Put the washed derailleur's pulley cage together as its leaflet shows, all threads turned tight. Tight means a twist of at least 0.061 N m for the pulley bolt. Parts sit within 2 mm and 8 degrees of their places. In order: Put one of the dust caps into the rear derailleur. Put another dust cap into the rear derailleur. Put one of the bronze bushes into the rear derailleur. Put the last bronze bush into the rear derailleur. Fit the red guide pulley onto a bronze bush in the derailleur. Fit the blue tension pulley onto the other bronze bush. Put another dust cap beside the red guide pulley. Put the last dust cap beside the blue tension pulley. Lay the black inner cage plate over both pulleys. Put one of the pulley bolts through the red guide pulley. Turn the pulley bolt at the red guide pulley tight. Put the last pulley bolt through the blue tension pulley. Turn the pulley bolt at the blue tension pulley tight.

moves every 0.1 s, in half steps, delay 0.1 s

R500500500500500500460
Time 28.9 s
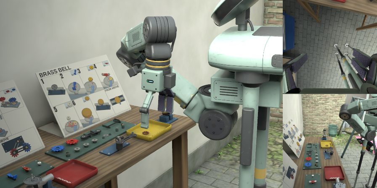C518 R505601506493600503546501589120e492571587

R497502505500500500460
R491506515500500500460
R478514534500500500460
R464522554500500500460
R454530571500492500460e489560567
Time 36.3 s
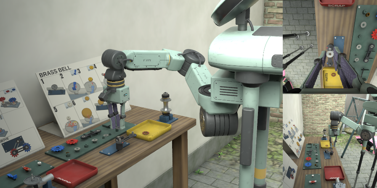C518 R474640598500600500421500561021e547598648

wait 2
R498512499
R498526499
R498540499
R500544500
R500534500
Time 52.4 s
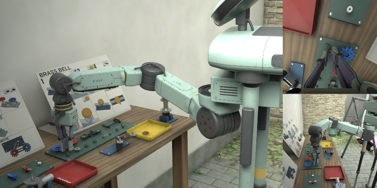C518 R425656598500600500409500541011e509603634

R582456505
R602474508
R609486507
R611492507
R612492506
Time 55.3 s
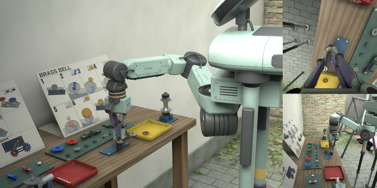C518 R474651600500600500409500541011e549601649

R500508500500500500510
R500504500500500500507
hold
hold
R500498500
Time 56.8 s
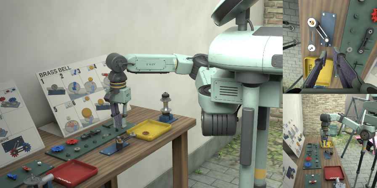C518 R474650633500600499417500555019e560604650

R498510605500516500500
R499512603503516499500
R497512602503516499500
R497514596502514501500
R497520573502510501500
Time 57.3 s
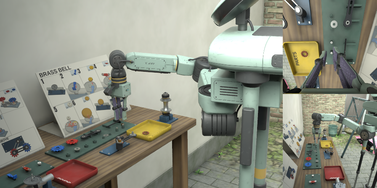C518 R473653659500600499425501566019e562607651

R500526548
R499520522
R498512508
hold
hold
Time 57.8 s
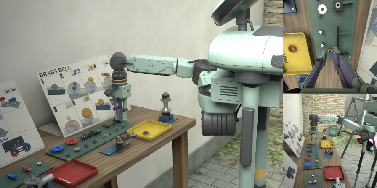C518 R473657663500600500426500567019e562609651

hold
hold
hold
R501508498500504500500
R501518498500508500500
R501524498
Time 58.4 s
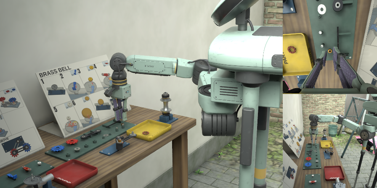C518 R473658663500600500427500569019e562609652

R500522500
R500518500
R500514500
R500508500
hold
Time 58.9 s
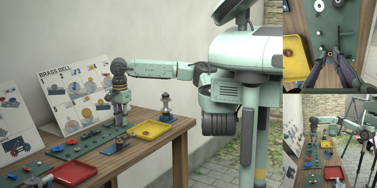C518 R473662663500600500428500569019e562611652

hold
R498500499500500500488
hold
hold
hold
hold
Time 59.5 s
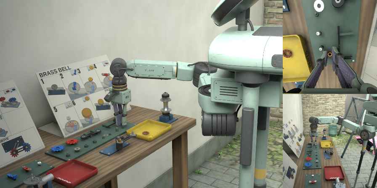C518 R473662663500600500428500569011e562611652

hold
hold
hold
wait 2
R500488500
R501474498
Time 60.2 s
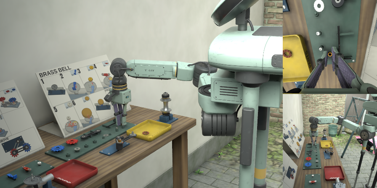C518 R473662663500600500428500569011e562611652

R503456493
R507446481
R512446450
R520456419
R526474402
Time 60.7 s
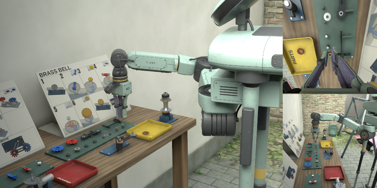C518 R476649651500600501428499569011e564604650

R529486394
R528492392
R528492392
R528494392
R527496400
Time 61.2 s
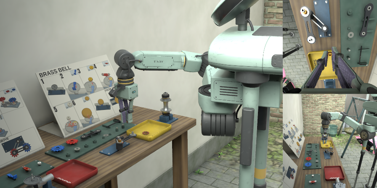C518 R482647626500600501428499569011e568600649

R518506423
R514514447
R506514472
R502508490
hold
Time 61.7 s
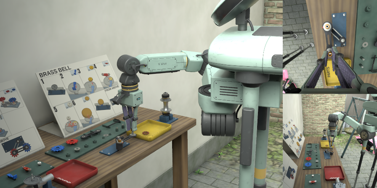C518 R486649614500600500428500569011e568599649

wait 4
R500502500
R500504500
R500506500
hold
R500504500
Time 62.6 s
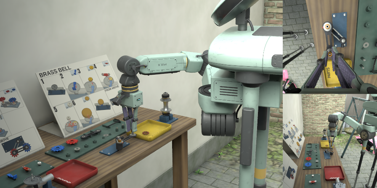C518 R485650614500600500428500569011e568600649

R500504500
hold
hold
hold
R500506500
R500512500
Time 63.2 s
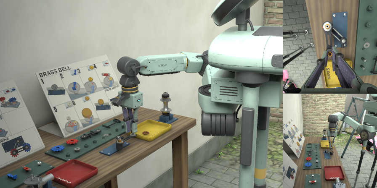C518 R485651614500600500428500569011e568600649

R500512500
R498508499500500500510
R498502499499500502507
R500500500
hold
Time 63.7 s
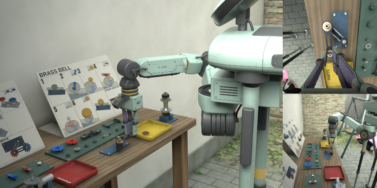C518 R485653614500600500428500569018e568601649

hold
R500490500
R496480500500500500540
R479474502
R456478504501498498500
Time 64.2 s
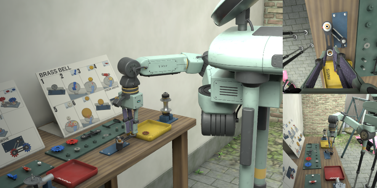C518 R485650614499600500428500569020e567600649

R429490507501496498500
R411502507500496500500
R402508507500494500500
R397510508
R395510508501494503500
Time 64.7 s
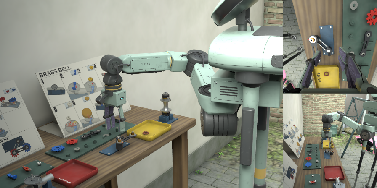C518 R462649616501600500425501566058e545598648

R395512508501494503500
R396512509501494503500
R397512508501496503500
R399512508501494503500
R408516508
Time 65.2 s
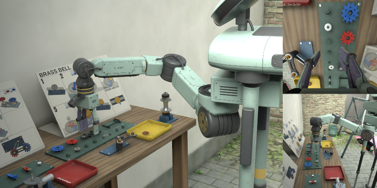C518 R438651618501600500422501563058e522601641

R429522507
R452526504502498501500
R477522502
R491512500
hold
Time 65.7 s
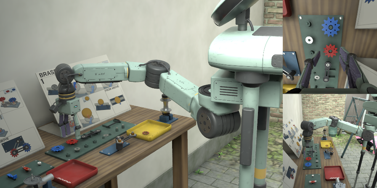C518 R425657619501600500421501561058e512604637

R500500500
hold
hold
hold
R500508500
R500516500
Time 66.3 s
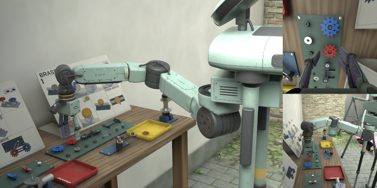C518 R424657619500600500421500561058e512605637

R500520500
R500518500
R500516500
R502512501
R502506501
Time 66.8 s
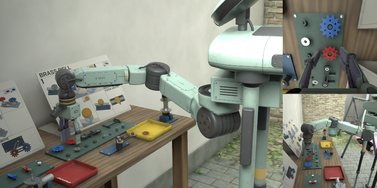C518 R425662619500600500421500561058e512607638

R500502500
hold
R500500500499500502483
hold
hold
hold
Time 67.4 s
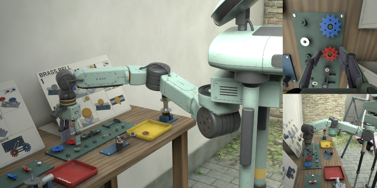C518 R425662619500600500421500561049e513607638

hold
hold
R499502502500500500493
R499502502500500500504
hold
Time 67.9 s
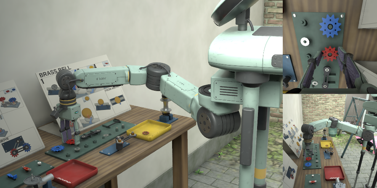C518 R425662619500600500421500561046e513607638

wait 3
R500490500
R501476498
R509456495
R525446489
R557450478
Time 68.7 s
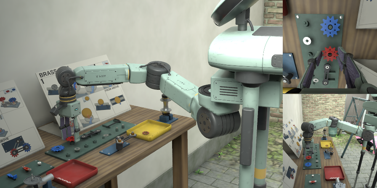C518 R426656619499600500421500561046e515603638

R584464466
R603478459
R609486456499500497500
R607492455
R607492455e572494520
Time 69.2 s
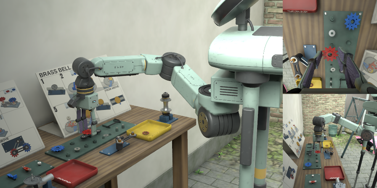C518 R448648609499600501421499561046e534597645

R604494456e569496517
R600498460e566500515
R578508470
R549518479
R524520487
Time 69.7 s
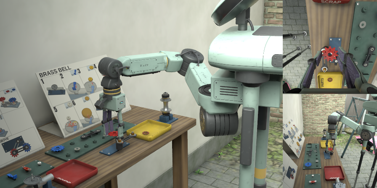C518 R473649599499600501421499561046e548598648

R509514495
R502510501
R500508500
hold
hold
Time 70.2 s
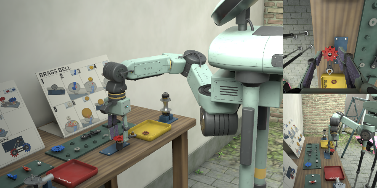C518 R474652599500600500421500561046e549599648

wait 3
R500502500
hold
R500504500
R500506500
hold
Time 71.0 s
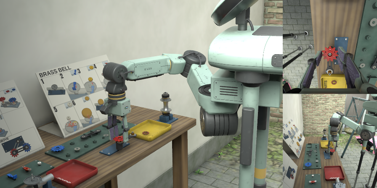C518 R474652599500600500421500561046e549599648

hold
hold
R500502500
R500506500
R500506500
R500504500500500500510
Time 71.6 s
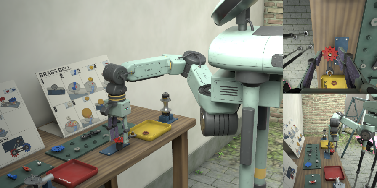C518 R474654599500600500421500561046e549600649

R500502500500500500506
hold
hold
R500498500
R500486500
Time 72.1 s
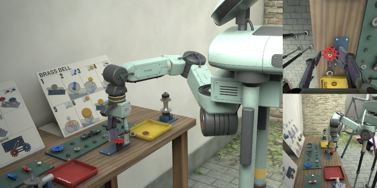C518 R474654599500600500421500561052e549600649

R496472500500500500510
R479468502
R456474504
R430490507
R411502507
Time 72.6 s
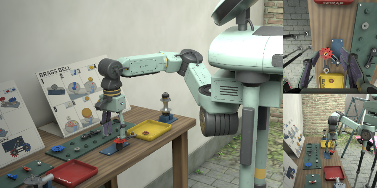C518 R463648600500600500421500561062e542597647

R399508508
R399510508
R398510510
R396512509
R396512509
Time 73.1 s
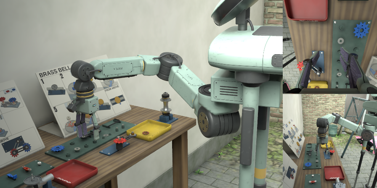C518 R440650602501600500421501561062e521599640

R397512508
R399512508
R406516507
R429522507
R454526505
